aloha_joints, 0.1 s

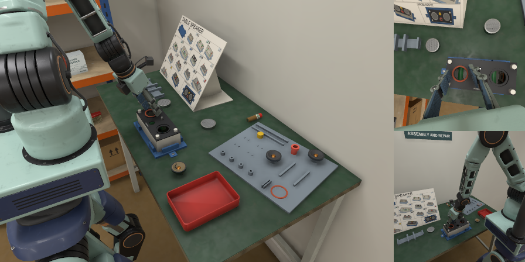R joints -84 37 -29 138 -21 -10 61, 300 304 92, 34 15 -93, 40 -92 -1, 54. Torso joints 415. Base. Camera 119 -537 635, 31 72 -62, 91 -42 -3
[-1.458, 0.653, -0.508, 2.409, -0.374, -0.181, 1.059, 0.39, 0.415, 0.000, 0.000, 0.000]

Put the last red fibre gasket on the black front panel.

[-1.451, 0.652, -0.508, 2.412, -0.377, -0.185, 1.056, 0.39, 0.415, 0.000, 0.000, 0.000]
